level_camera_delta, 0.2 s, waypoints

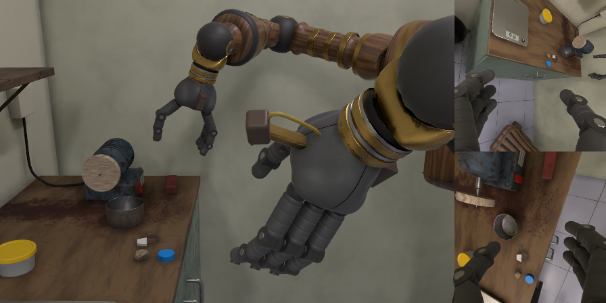R -108 262 995, -35 92 14, 90 30 31, 88, tips 0 -51 146, 23 54 148, 0 54 148, -23 54 148. L 37 191 442, -50 66 56, 6 -62 79, 89, tips 0 51 147, 23 -56 148, 0 -56 148, -23 -56 148. Camera 1228, 0 28 96, 100 1 0

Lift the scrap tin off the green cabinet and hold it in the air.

R486526484510465508510t500490498i500505499m500505499r500505499 L480536519501514531510t500512497i500494498m500494498r500494498
